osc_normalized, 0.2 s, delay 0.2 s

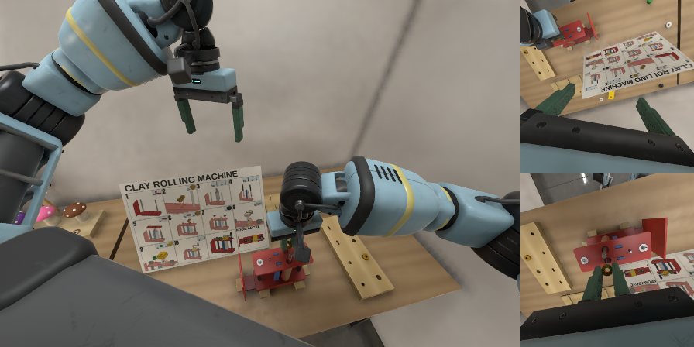R 367 26 189, 1 0 -100, -50 86 0, 18. L 440 235 435, 0 0 -100, 0 100 0, 110. Base. Camera 135 26 617, 72 24 -65, 31 -95 0

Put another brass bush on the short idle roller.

[0.000, -0.003, -0.029, 0.000, 0.000, 0.000, 0.84, 0.000, 0.000, 0.000, 0.000, 0.000, 0.000, -1.00, 0.000, 0.000, 0.000]
